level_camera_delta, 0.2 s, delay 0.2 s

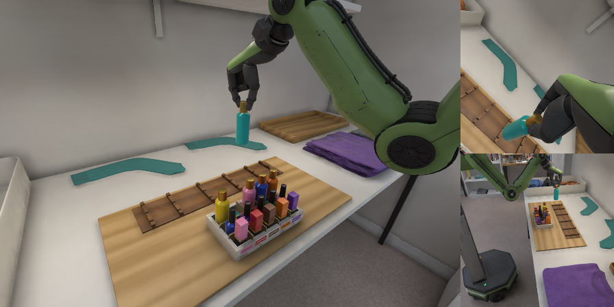R 37 119 502, 10 99 13, -69 -3 72, 5, tips 15 33 124, 15 62 125, 7 44 63, -10 43 56. Base. Camera 418, 2 45 89, 100 -3 0

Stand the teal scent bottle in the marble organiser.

R486571432497477501495t501515495i503485495m500500501r500500500 B500500500
